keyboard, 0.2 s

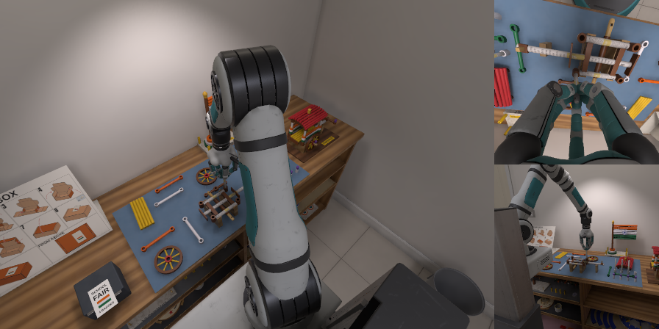R -89 710 593, -1 100 -2, -100 -1 8, 5, tips 0 -11 146, 10 -3 147, 6 8 147, -6 8 147, -10 -3 146. Base. Camera 887, 0 74 67, 100 0 0

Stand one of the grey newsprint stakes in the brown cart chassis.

> a1 f8 s1 x5 thumb 0 -2 1 index 2 -1 1 middle 1 2 1 ring -1 2 1 little -2 -1 2
